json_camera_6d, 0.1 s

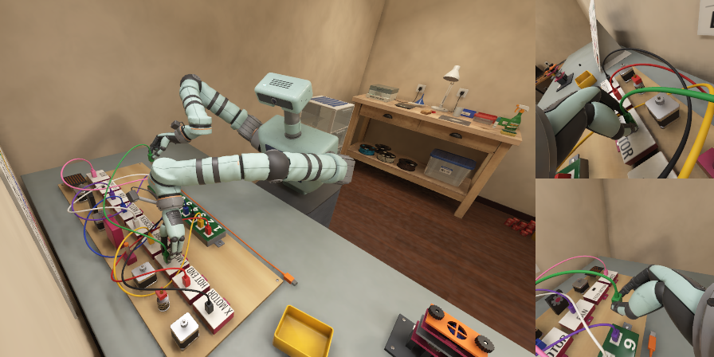R -404 -82 847, -55 83 -12, -74 -42 53, 5, tips 14 27 104, 14 50 106, 6 38 53. L -253 192 611, -32 91 28, -74 -42 53, 4, tips 13 -28 105, 13 -52 106, 6 -37 59. Base. Camera 565, 12 -85 -51
{"right": {"position": [-0.404, -0.082, 0.847], "rotation": [-0.390, -0.375, -0.841, -0.740, -0.417, 0.529], "gripper": 0.005, "thumb": [0.014, 0.027, 0.104], "index": [0.014, 0.050, 0.106], "middle": [0.006, 0.038, 0.053]}, "left": {"position": [-0.253, 0.192, 0.611], "rotation": [-0.597, 0.039, -0.801, -0.737, -0.423, 0.528], "gripper": 0.004, "thumb": [0.013, -0.028, 0.105], "index": [0.013, -0.052, 0.106], "middle": [0.006, -0.037, 0.059]}, "base": [0.000, 0.000, 0.000]}

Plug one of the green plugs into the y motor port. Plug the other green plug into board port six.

{"right": {"position": [-0.404, -0.082, 0.847], "rotation": [-0.389, -0.376, -0.841, -0.739, -0.418, 0.528], "gripper": 0.000, "thumb": [0.016, 0.041, 0.100], "index": [0.016, 0.037, 0.100], "middle": [0.005, 0.037, 0.053]}, "left": {"position": [-0.253, 0.187, 0.608], "rotation": [-0.597, 0.038, -0.801, -0.737, -0.422, 0.529], "gripper": 0.000, "thumb": [0.014, -0.041, 0.100], "index": [0.015, -0.038, 0.101], "middle": [0.006, -0.037, 0.057]}, "base": [0.000, 0.000, 0.000]}
